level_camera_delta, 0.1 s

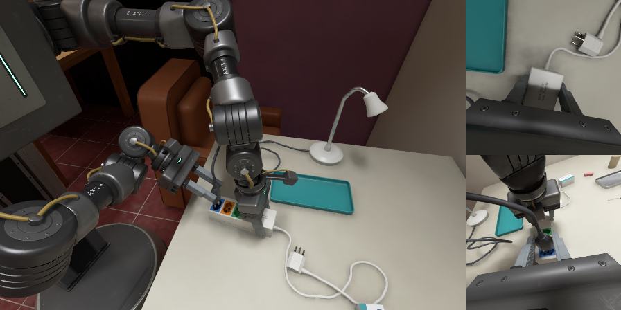R -53 463 381, 82 50 -27, -32 1 -95, 33. L 68 537 347, 25 97 -8, -30 0 -95, 56. Camera 569, -1 67 74, 100 2 0

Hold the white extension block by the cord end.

R500500500500500500467 L500500500500500500490
